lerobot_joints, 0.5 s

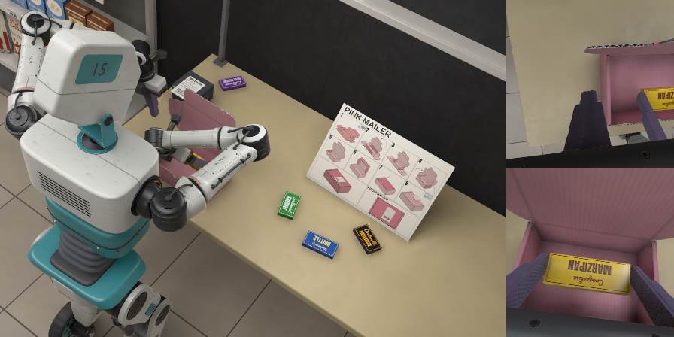R joints 96 15 -109 128 -129 93 -58, 419 -50 121, 61 -6 -79, -9 -100 0, 119. L joints 112 38 -110 106 -76 71 -114, 459 121 182, 9 -14 -99, 1 -99 14, 0. Torso joints 368. Base. Camera -643 -747 1635, 58 25 -77, 52 -85 11
{"right_j1.pos": 95.7, "right_j2.pos": 15.4, "right_j3.pos": -109.1, "right_j4.pos": 128.0, "right_j5.pos": -129.3, "right_j6.pos": 92.6, "right_j7.pos": -57.7, "right_grip.pos": 93, "left_j1.pos": 112.2, "left_j2.pos": 37.7, "left_j3.pos": -109.5, "left_j4.pos": 106.4, "left_j5.pos": -75.9, "left_j6.pos": 70.6, "left_j7.pos": -114.2, "left_grip.pos": 0, "t1.pos": 368.1, "forward.pos": 0.0, "left.pos": 0.0, "turn_left.pos": 0.0}

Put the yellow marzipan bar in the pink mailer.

{"right_j1.pos": 88.1, "right_j2.pos": 14.4, "right_j3.pos": -117.6, "right_j4.pos": 121.1, "right_j5.pos": -140.4, "right_j6.pos": 86.9, "right_j7.pos": -56.3, "right_grip.pos": 85, "left_j1.pos": 112.2, "left_j2.pos": 37.7, "left_j3.pos": -109.5, "left_j4.pos": 106.4, "left_j5.pos": -75.9, "left_j6.pos": 70.6, "left_j7.pos": -114.2, "left_grip.pos": 0, "t1.pos": 368.1, "forward.pos": 0.0, "left.pos": 0.1, "turn_left.pos": 0.0}
